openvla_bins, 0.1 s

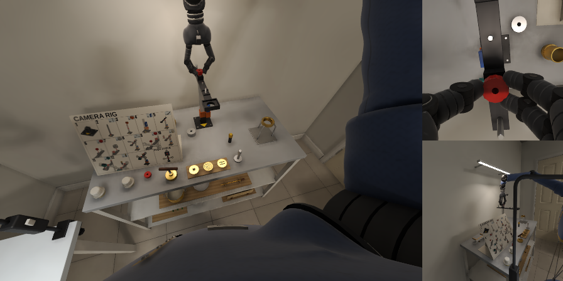R -52 -336 666, 2 61 80, -100 8 -3, 19, tips 0 -21 176, 15 21 177, -15 20 177. Base. Camera 660, 0 -62 -78

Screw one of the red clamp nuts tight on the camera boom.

128 128 128 128 148 157 7 128 128 128 128 128 128 128 128 128 128 128 128
